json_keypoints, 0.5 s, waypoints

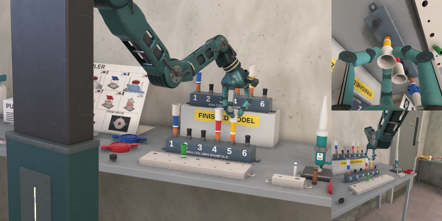R 630 -89 164, 2 1 -100, -71 70 -1, 26, tips 0 -21 152, 18 11 151, -19 11 152. Base. Camera -1019 -1038 551, 78 59 -20, 61 -79 3
{"arm": {"points": [626.9, -89.3, 284.1, 646.0, -104.8, 164.4, 613.1, -72.4, 163.8], "thumb": [0.0, -20.6, 151.8], "index": [18.3, 10.6, 151.2], "middle": [-19.4, 11.2, 151.5]}, "base": [0.0, 0.0, 0.000]}

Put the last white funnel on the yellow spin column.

{"arm": {"points": [627.3, -88.5, 296.1, 654.8, -112.3, 176.6, 605.2, -63.5, 175.7], "thumb": [0.0, -33.6, 152.8], "index": [28.3, 16.6, 152.2], "middle": [-28.2, 16.2, 152.5]}}
